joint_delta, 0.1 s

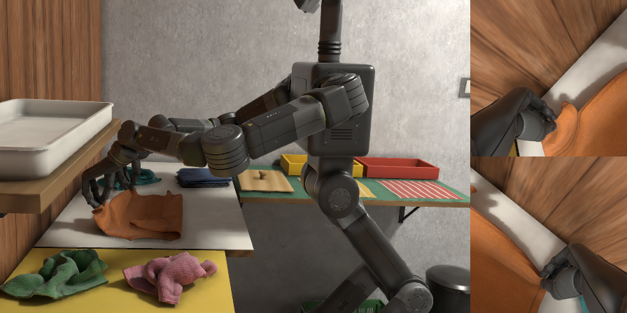R joints 51 34 -56 87 31 -68 45, 583 -189 843, 0 0 -100, 100 1 0, 0, tips 15 38 125, 22 52 126, 3 51 126, -13 47 122, -28 49 109. L joints 68 20 -73 71 43 -59 40, 629 72 869, 1 0 -100, -97 23 -1, 0, tips 15 -40 125, 22 -51 126, 3 -48 124, -12 -47 122, -28 -49 109. Torso joints 314. Base. Camera 395 1388 1283, -10 -97 -20, -99 9 5

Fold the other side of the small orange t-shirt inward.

R495512504527498490508500t505536481i496479490m501490494r501501500l500500500 L494524505581458442588501t505464481i496522489m502508495r500500500l500500500
